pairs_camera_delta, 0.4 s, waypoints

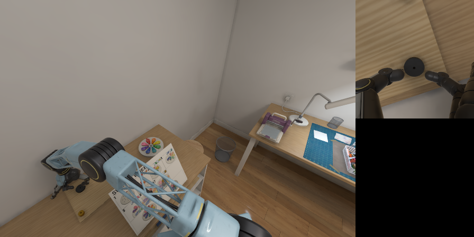R -639 434 916, 0 78 62, -94 22 -27, 43, tips 0 -34 158, 30 125 157, 0 32 161, -30 123 159. Base. Camera 1756, 0 -78 -63

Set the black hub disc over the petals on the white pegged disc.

position x=+1 y=+1 z=+4 rotation rx=+0.0 ry=-0.1 rz=+0.1 grip=+2 thumb thumb_x=+0 thumb_y=-3 thumb_z=+1 index index_x=+0 index_y=+0 index_z=+0 middle middle_x=+0 middle_y=+2 middle_z=+1 ring ring_x=+0 ring_y=+2 ring_z=-2 | base forward=+0 left=+0 turn_left=+0.0
